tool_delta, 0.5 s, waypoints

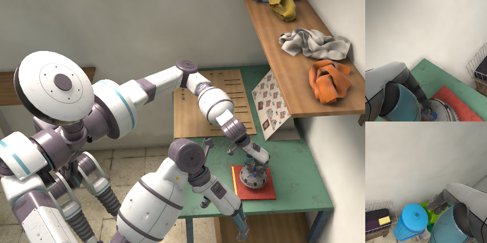R 84 893 507, 0 100 0, 75 0 -66, 119, tips 21 -14 152, 30 130 154, 6 130 155. L 283 1226 930, 0 100 0, -97 0 25, 5, tips 21 -40 153, 24 -76 155, 9 -55 89. Base. Camera 1351, -3 69 72, 100 4 0

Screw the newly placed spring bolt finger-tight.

R500500500t500500500 L500500499500500472501t500500500i499499500m500500503 B500500500
